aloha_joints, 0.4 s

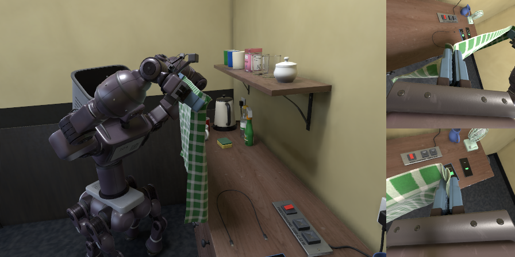R joints 157 62 -78 58 -95 69 -7, 932 -208 1328, 80 17 -58, 45 -80 39, 3. L joints -4 134 111 120 84 -97 107, 547 165 1333, 91 -8 -42, 18 -81 55, 3. Torso joints 64. Camera 1368 -771 1509, -60 73 -33, 79 62 -6
[-0.066, 2.344, 1.939, 2.101, 1.468, -1.698, 1.874, 0.03, 2.743, 1.074, -1.368, 1.015, -1.652, 1.208, -0.125, 0.03, 0.064]

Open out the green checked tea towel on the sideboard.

[-0.066, 2.344, 1.940, 2.101, 1.470, -1.700, 1.874, 0.06, 2.743, 1.074, -1.369, 1.016, -1.654, 1.208, -0.124, 0.00, 0.064]
